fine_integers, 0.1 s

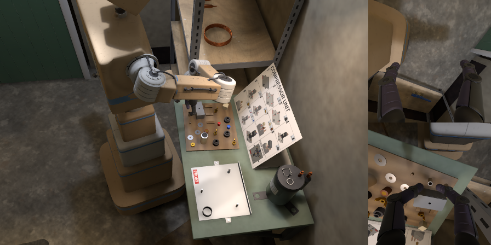R 262 -120 859, 0 0 -100, -1 100 0, 26, tips 0 -21 146, 0 21 147. L -72 403 619, -13 10 -99, -33 93 14, 126, tips 0 75 146, 0 -74 147. Base. Camera -159 -961 2181, 23 49 -84, 93 -37 4
26157,-12030,85878,-204,31414,7,2562,0,-2125,14596,0,2097,14652,-7216,40261,61881,5163,-29781,-1845,12610,0,7454,14603,0,-7402,14657,0,0,0

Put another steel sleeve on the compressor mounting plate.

26246,-11941,84130,-203,31419,0,2576,0,-2133,14595,0,2107,14647,-7213,40249,61886,5163,-29778,-1854,12610,0,7455,14602,0,-7404,14656,25,3,3
